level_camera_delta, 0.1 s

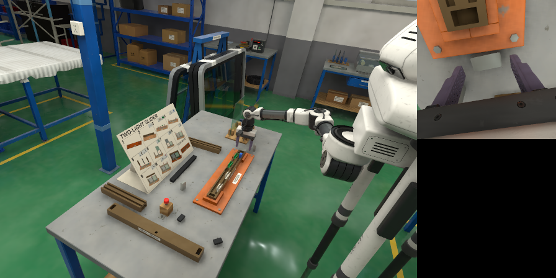R 279 769 1182, 0 100 0, -93 0 37, 69. Base. Camera 804, 5 53 85, 100 -9 0

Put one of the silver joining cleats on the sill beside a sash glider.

R499518501500500500500 B500500500
